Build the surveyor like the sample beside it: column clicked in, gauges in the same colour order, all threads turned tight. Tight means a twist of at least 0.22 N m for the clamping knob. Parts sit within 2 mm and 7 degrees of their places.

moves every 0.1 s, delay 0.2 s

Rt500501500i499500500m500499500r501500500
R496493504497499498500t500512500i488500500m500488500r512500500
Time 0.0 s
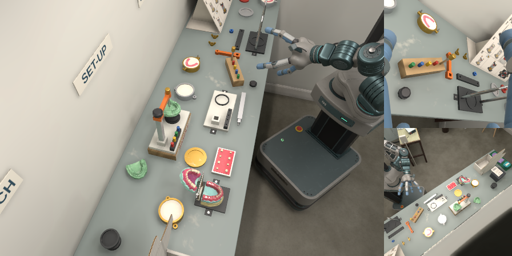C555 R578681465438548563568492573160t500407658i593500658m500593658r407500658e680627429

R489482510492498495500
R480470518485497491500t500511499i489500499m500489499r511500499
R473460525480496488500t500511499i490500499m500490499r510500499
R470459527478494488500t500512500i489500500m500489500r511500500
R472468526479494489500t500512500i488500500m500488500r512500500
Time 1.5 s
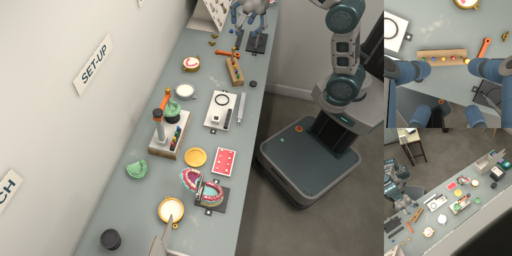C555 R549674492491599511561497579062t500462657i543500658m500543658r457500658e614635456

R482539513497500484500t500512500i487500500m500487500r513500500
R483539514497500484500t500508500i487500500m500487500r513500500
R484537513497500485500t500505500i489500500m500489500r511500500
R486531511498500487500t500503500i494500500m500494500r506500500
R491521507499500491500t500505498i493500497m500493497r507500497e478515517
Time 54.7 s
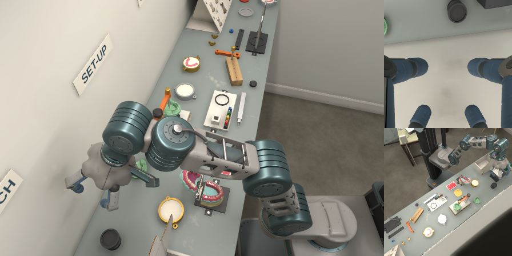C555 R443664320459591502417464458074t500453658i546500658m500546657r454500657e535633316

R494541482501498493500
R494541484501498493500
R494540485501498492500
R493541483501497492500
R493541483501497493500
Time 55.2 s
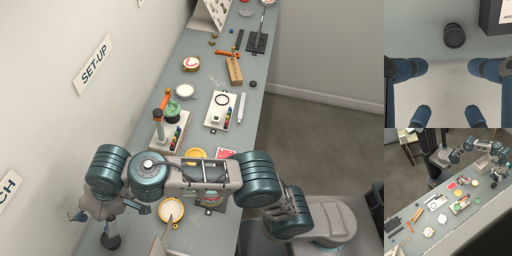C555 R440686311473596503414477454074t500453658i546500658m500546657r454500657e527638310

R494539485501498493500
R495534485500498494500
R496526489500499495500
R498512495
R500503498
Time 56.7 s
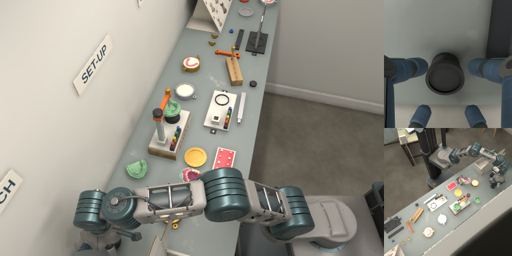C555 R436721306487599504414490450074t500453658i546500658m500546657r454500657e516648309

Rt500506500i494500500m500494500r506500500
Rt500512500i488500500m500488500r512500500
R500500500t500512500i488500500m500488500r512500500
Rt500503499i496500499m500497499r503500499
Rt500508497i487500496m500489496r511500496
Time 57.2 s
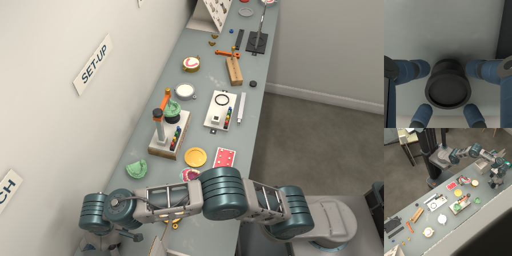C555 R436726306487599504414490450058t500462658i539500658m500539657r461500657e515648310

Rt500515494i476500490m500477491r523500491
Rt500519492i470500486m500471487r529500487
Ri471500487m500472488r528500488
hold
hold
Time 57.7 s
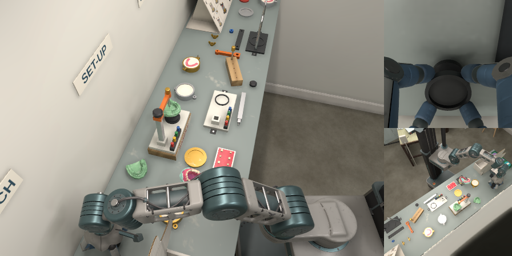C555 R436726306487599504414490450051t500465656i535500657m500535657r465500656e515648310

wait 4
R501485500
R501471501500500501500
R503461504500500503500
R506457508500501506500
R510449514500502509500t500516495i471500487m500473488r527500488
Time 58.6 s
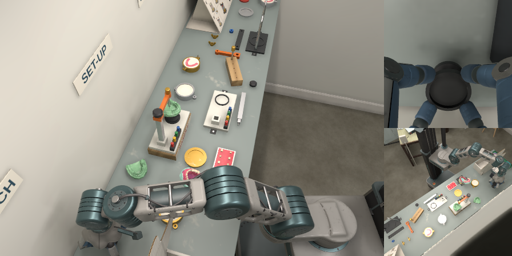C555 R436716307485599504414489450047t500467655i534500657m500533656r467500656e518645310

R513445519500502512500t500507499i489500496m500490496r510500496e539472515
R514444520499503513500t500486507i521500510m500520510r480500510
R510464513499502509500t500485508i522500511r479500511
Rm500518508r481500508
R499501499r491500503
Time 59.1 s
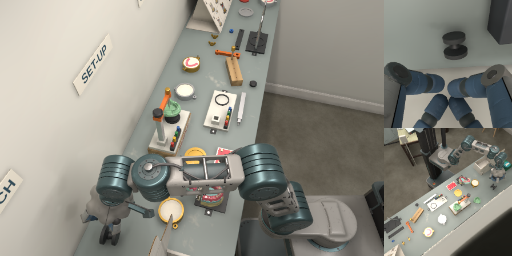C555 R442690315465594504416471454033t500472656i523500654m500524654r477500654e536633316

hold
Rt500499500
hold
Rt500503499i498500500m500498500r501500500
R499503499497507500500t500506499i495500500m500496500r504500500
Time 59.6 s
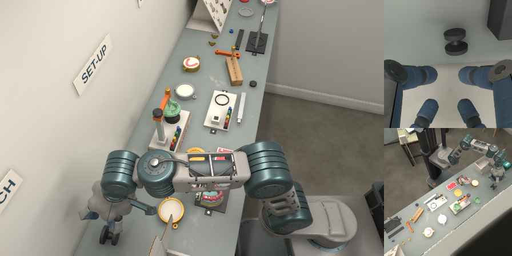C555 R442690315466594504416471454045t500468658i531500657m500532657r468500657e536633316

R496508498494517499500t500505500m500495500
R493515496491529497500t500504500i496500500m500496500r504500500
R491520494488538497500t500501500m500499500r501500500
R490522494486544497500t500506497i490500496m500491496r509500496
R490522495486546497500t500501500i498500500m500498500r501500500
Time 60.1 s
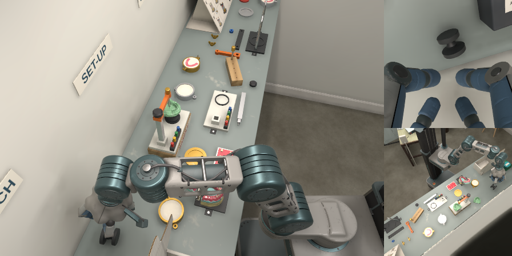C555 R439696313470595504405471493034t500474657i526500657m500527657r472500657e531636314

R490522494488546497500t500507497i489500495m500489495r511500496
R491522493489545497500t500512494i481500490m500481490r519500491
R492519494491539497500t500497502i505500502m500504502r497500502
R494514497493530498500t500492504r491500505
R496508498496518499500
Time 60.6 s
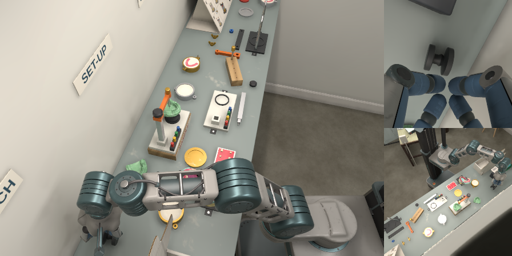C555 R435707310480598504430483570010t500484653i512500652m500513651r487500652e520644311

R499503499499507500500
hold
hold
R497511501499499496500
R493523501498499493500
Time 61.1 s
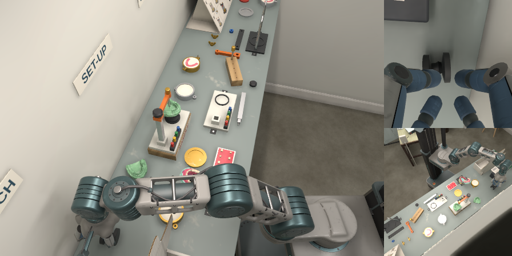C555 R434709309481598504443486581031t500475657i525500657m500525657r475500658e518645310

R492527502498499494500
R496523501499499497500
R498519501
R498518500
R499511501
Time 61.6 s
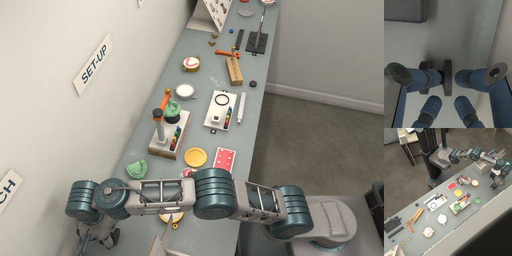C555 R431722310489599502440492580032t500475657i525500658m500525657r475500658e510654312

R500503501t500506500i494500500m500494500r506500500
R500500500i495500500m500495500r504500500
Rt500506497i491500496m500491496r510500496
Rt500504500i495500500m500496500r505500500
Rt500499501i501500501m500499501r500500501
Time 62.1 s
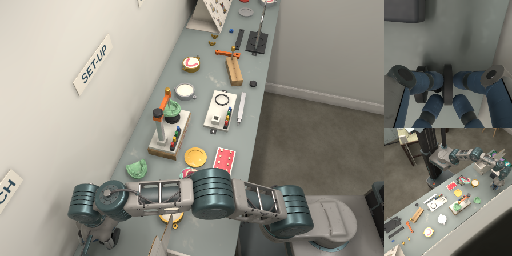C555 R431724310489599502441492580021t500480657i520500657m500520657r480500657e510654312

Rt500505498i491500496m500491496r509500496
Rt500513493i479500488m500480489r521500488
Rt500518489i472500482m500473483r528500482
Ri475500484m500475484
Rt500516491i477500486m500477486
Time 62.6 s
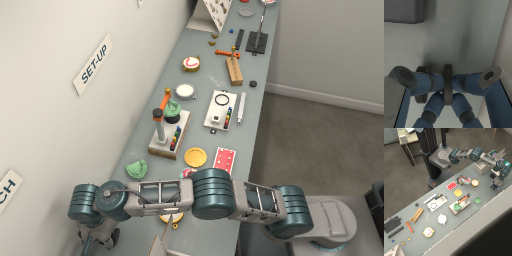C555 R431724310489599502441492580015t500482656i516500656m500516656r482500657e510654312

Ri480500487m500480487r525500484
Ri483500489r524500485
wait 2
R499489501
R499476501i483499489r524499485
R501465502i483499490m499483489r524499485
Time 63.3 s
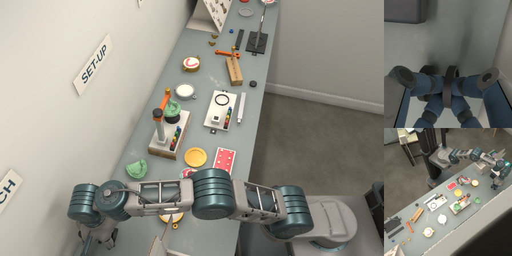C555 R431724310490599502440492580010t500484655i512500654m500513654r484500655e510654312

R504460503500501502500i483499490m499483489r524499485
R508453507500502507500i483498490m499483489r524499485
R512447512500504512500i483498490m499483489r524498485
R516441515499504514500i483498490m498483489r524498485
R516440515499504514500i483498490m498483489r524498485
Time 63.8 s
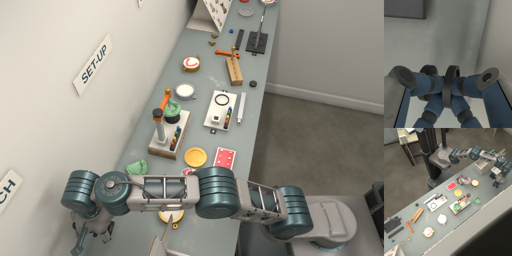C555 R433703312482598502443488581010t500483655i512500654m500513654r484500655e519644313

R515439515499504513500i483498490m498483489r524498485
R516439516499504513500i483498490m498483489r525498485
R518440518499504514500i483497490m498483489r525497485
R520443520498504515500i484497490m498483489r525497485
R526448526498505514500i484497490m498483489r525497484
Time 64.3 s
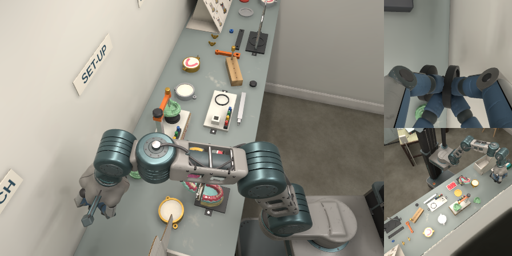C555 R440671321457590503454476585010t500483655i512500654m500513654r484500655e540631318

R531455533498507512500i484497490m497483489r525497484
R536466539498510506500i484497490m497483489r525497484
R539476542498513500500t499516491i484497490m497483489r525497484
R540487546498514498500t499516491i484497490m497483489r525497484
R542494547498514498500t499515492i484497491m497483490r526497484
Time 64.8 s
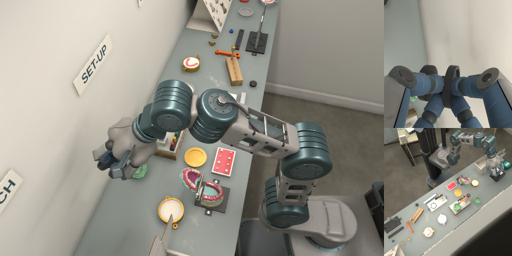C555 R456648337441581507472471591010t500483655i512500654m500513654r484500655e560627325

R544498548499513498500t499515492i484497491m497483490r526497484
R543499547499513498500t499516492i485496491m497484490r525497484
R542499546499513498500t499516491i485496490m497484489r526497483
R543499548499513499500t499516491i485496490m497484489r526496483
R543500548499514499500t499515492i485496491m497484490r526496483
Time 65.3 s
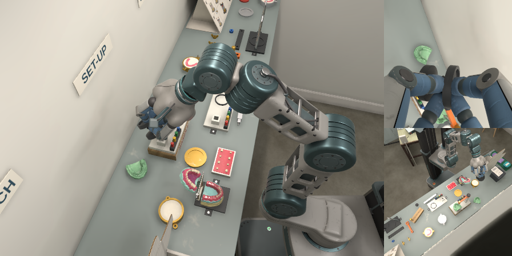C555 R479645362447582519494474596010t500484655i512500654m500513654r484500655e574627330

R543500547500514498500t499515492i485496491m497484490r526496484
R542499546500513498500t499515491i485496491m496484490r526496483
R542499547500514498500t499516491i485496491m496484490r526496483
R543500548501515499500t499516491i485496491m496484490r526496483
R542502546501515499500t499515492i486496492m496484491r526496483
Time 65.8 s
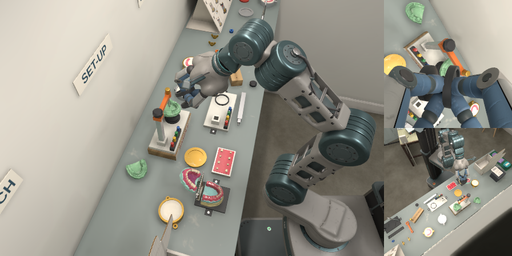C555 R502645388454584530518475595010t500484655i512500654m500513654r484500655e584628335

R539504542501514499500t499515492i486496492m496485491r526496483
R536506540501513500500t499515492i486496492m496485491r526496483
R532507535501511500500t499516491i486495491m496485490r527496482
R531508533501508500500t499516491i486495492m496485491r526496483
R529511532501507500500t499515491i486495492m496485491r526496483
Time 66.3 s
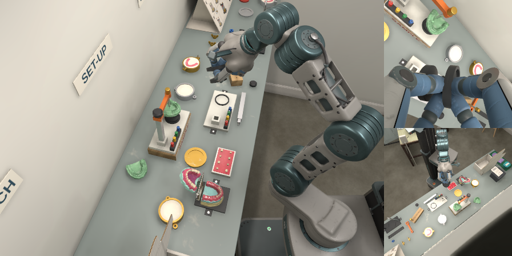C555 R523648411464583542541474587010t500484655i513500654m500513654r484500655e588628337

R528513531501508500500t499515491i486495492m496485491r526496483
R524512526501507500500t499516491i487495492m496485491r526495482
R520511521501506500500t499515491i487495492m496485491r526495482
R512507512t499515491i487495492m495486491r526495483
Rt499516491i487495492m495486491r526495483
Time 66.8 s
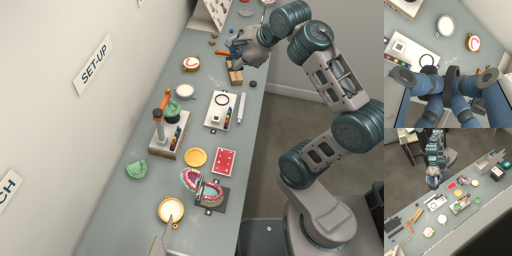C555 R537654428470583547552473581010t500484655i513500654m500513654r484500655e593628341

R500499500t499516491i487495493m495486491r526495483
Rt499515492i487495493m495486492r526495483
Rt499515492i487495493m495486492r526495483
Rt499516491i487494493m495486492r526495483 B500500506
Rt499517491i488494493m495486492r526495483 B500500515
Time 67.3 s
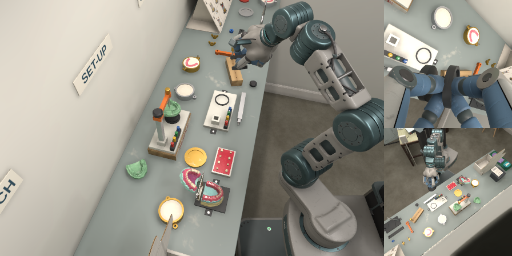C555 R540656430471583548554473580010t500484655i513500654m500513654r484500655e594628341

Rt499517491i488494493m495486492r526495483 B500500527
R499499498t499516491i488494493m495486492r526495483 B500500538
Rt499516491i488494493m495486492r526495482 B500500548
Rt499516491i488494493m495487492r526495482 B500500555
Rt499516491i488494493m495487492r526495482 B500500562
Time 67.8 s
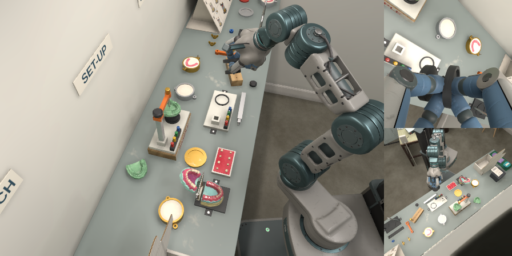C555 R529656422467583545546473584010t500484655i513500654m500513654r484500655e591628338

Rt499516490i488494493m495487492r526494482 B500500568
Rt499516490i488494493m494487492r526494482 B500500573
R500499499t499516491i488494493m494487492r526494482 B500500576
R500499499t499516491i489494493m494487492r526494482 B500500578
Rt499516491i489493493m494487492r526494482 B500500578
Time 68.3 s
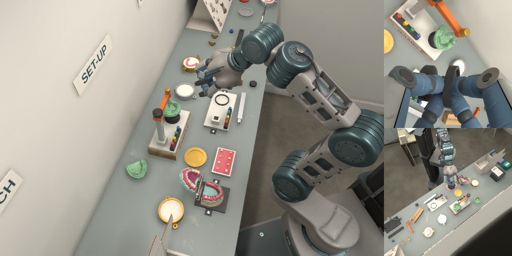C555 R506656395457583535523473593010t500484655i513500654m500513654r484500655e587628330

Rt499516491i489493494m494487492r526494482 B500500576
Rt499516491i489493494m494487493r526494482 B500500573
Rt499516491i489493494m494487493r526494482 B500500568
Rt499516491i489493494m494488493r526494482 B500500562
Rt499517491i489493495m494487493r527494482 B500500555
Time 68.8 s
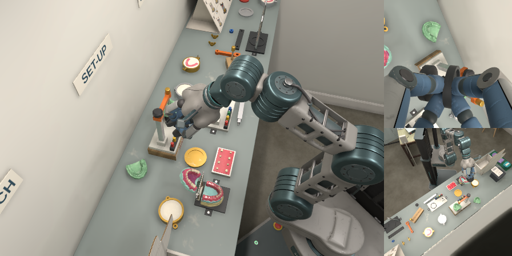C555 R488656359448583521496472596010t500484655i513500654m500513654r484500655e584628319

Rt499517491i489493495m494488493r527494482 B500500547
Rt499517490i489493494m494488492r527494481 B500500537
R500499501t499517490i489493494m494488493r527494481 B500500526
Rt499517490i489493494m494488493r527494481 B500500515
R501499502t499516490i490493494m494488493r527494481 B499500506
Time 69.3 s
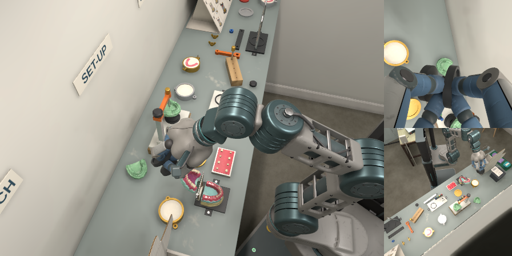C555 R483656334445583512478472594010t500484655i513500654m500513654r484500655e585628313

R501499501t499516490i490493494m494488493r527494481 B494500500
Rt499516490i490493494m493488493r527494481 B486500498
Rt499516491i490493495m493488494r527493482 B476500496
Rt499516491i490492495m493488494r527493482 B467500495
Rt499516491i490492495m493488494r527493482 B458500494
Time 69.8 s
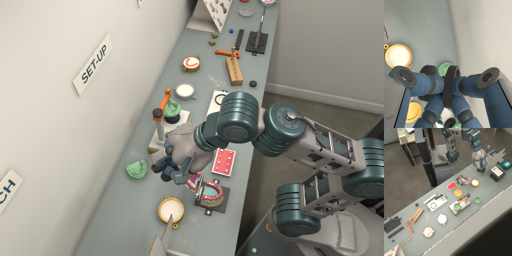C555 R485656335445583511477472593010t500484654i513500654m500513654r484500655e589628318

Rt499517490i490492495m493488493r527493481 B451500494
Rt499517490i490492495m493488493r527493481 B445500493
Rt499517490i490492495m493488493r527493481 B440501492
Rt499516491i490492495m493488493r527493481 B435501492
Rt499516491i490492495m493489493r527493481 B433501493
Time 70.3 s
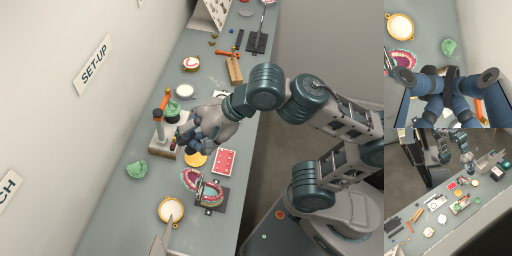C555 R503656358445583512479472594010t500484654i513500654m500513654r484500655e607628340

Rt499517490i490492495m493489493r527493481 B433500494
Rt499517490i491492495m493489493r527493481 B434500493
Rt499517490i491492495m493489493r527493481 B435500493
Rt499516491i491492495m493489494r527493481 B438501492
Rt498516491i491492495m493489494r527493481 B443501493
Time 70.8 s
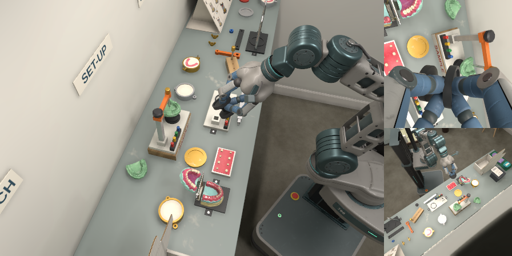C555 R529656388446583513481472594010t500484654i513500654m500513654r484500655e633628367

Rt498517490i491492495m493489494r527493481 B450500495
Rt498517490i491492495m493489494r527493481 B457500497
Rt498517490i491492495m493489494r527493481 B464500496
Rt498517490i491492495m493489494r527493481 B473500496
Rt498516490i491492495m492489494r527493481 B483500498
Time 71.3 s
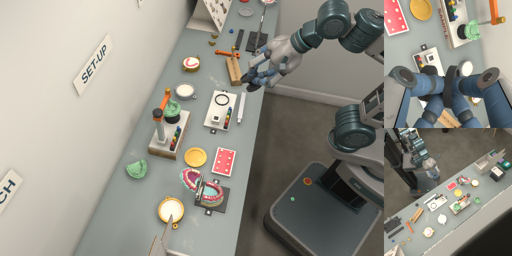C555 R550656412446583515483473595010t500484654i513500654m500513654r484500655e652628387

R499499498t498516490i491492495m492489494r527493481 B492500499
Rt498517490i491492495m492489494r527493481
Rt498517490i491492495m492489494r527493481
Rt498516491i491492496m492489494r527493481
Rt498516491i491492496m492489494r527493481
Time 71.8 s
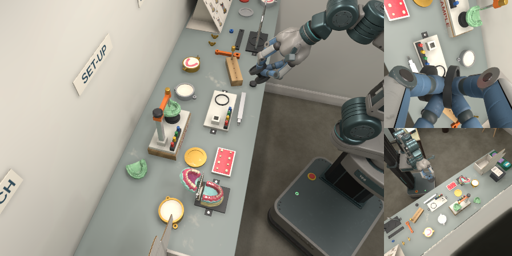C555 R555655417446583515484473595010t500484654i513500654m500513654r484500655e655628390

Rt498516490i491492495m492489494r527493481
Rt498517490i491492495m492489494r527493481
Rt498517490i491492495m492489494r527493481
Rt498517490i491492495m492489494r527493481
Rt498517490i491492495m492489494r527493481
Rt498517490i491492495m492489494r527493481
R500495498502500502500t498517490i491492495m492489494r527493481
R498484493506501507500t498517490i491492495m492489494r527493481
R496477486510502512500t498517491i491492496m492489494r528493481
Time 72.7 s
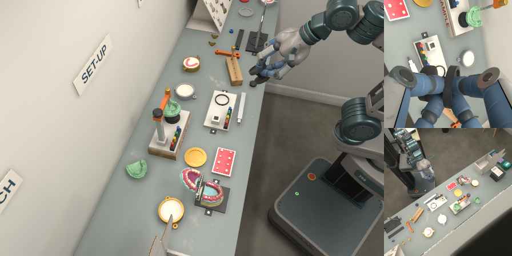C555 R555655417445582516484471595010t500484654i513500654m500513654r484500655e655628389

R495480480515504518500t498517491i491492496m492489494r528493481
R495498479517504520500t498517490i491492495m492489494r527493481
R497526481516504518500t498517490i491492495m492489494r528493481
R497550487513503515500t498517490i491492495m492489494r528493481
R498560491509502511500t498517490i491492495m491489494r528493481
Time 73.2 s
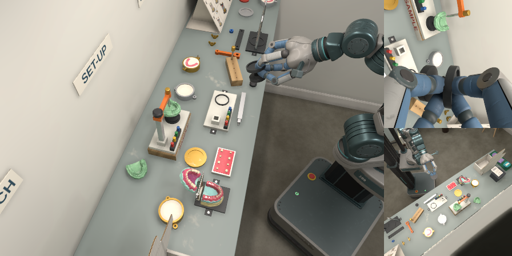C555 R551652408426557536501447585010t500484655i513500654m500513654r484500655e667633371

R499555492506501507500t498517490i491492495m491489494r527493481
R500538495503501504500t498517490i491492495m491489494r527493481
R500524497502501503500t498517490i491492495m491489494r528493481
R500518498502500502500t498517490i491492495m491489494r528493481e494496486
R499518497502500501500t498517490i491492495m491489494r527493481e490492465
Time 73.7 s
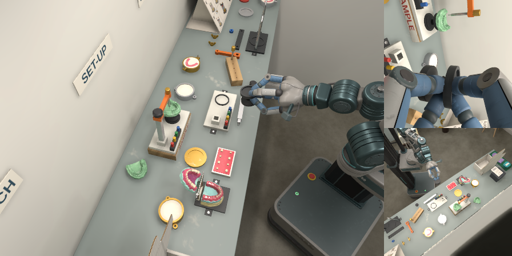C555 R550676405421542544511439578010t500484655i513500654m500513654r484500655e671634369

R499517497501500501500t498517489i491492495m491489494r527493481e484489455
R500517497501500502500t498517490i491492495m491489494r527493481e482489464
R501522499502501503500t498516490i491492495m491489494r527493481e477489475
R500533498503501504500t498516491i491492495m491489494r527493481e466489485
R499542496503501505500t498516490i491492495m491489494r527493481e457492496
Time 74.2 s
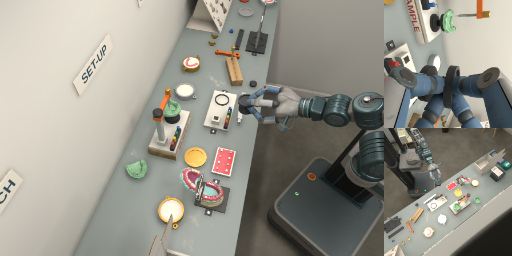C555 R549686404419538545513437576010t500484654i513500654m500514654r484500655e662628352

R499547496504501505500t498517490i491492495m491489494r527493481e449500505
R500549497505502506500t498517490i491492495m491489494r527493481e442511509
R500544496504501504500t498516490i491492495m491489494r527493481e451519507
R499536496t498516491i491492495m491489494r527493481e468522503
R500521499t498516491i491492495m491489494r527493482e484515501
